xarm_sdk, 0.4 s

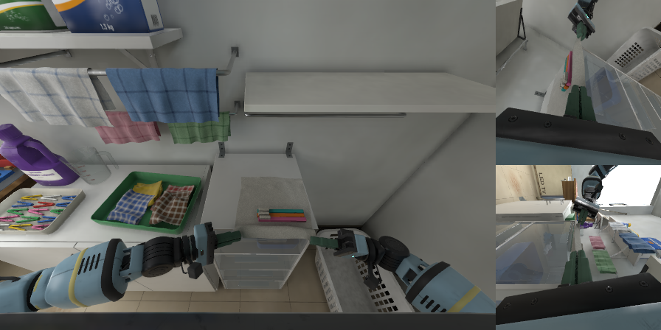R 362 -201 888, 17 99 0, -21 4 98, 2. L 371 34 899, 35 -90 -25, -36 12 -93, 2. Base. Head 0 43. Camera 152 0 1397, 73 0 -68, 0 -100 0
right.set_servo_cartesian([362.2, -201.3, 887.7, 90.2, 12.4, 170.3])
right.set_gripper_position(14)
left.set_servo_cartesian([371.0, 34.3, 898.7, -105.1, -16.6, -154.5])
left.set_gripper_position(13)
base.move(0.0, 0.0, 0.0)
head.move(0.0, 42.9)

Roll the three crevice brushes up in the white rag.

right.set_servo_cartesian([362.6, -201.9, 900.1, 89.8, -2.8, 171.5])
right.set_gripper_position(0)
left.set_servo_cartesian([371.9, 34.9, 905.8, -106.1, -19.9, -154.7])
left.set_gripper_position(0)
base.move(0.0, 0.1, 0.0)
head.move(-0.1, 42.9)
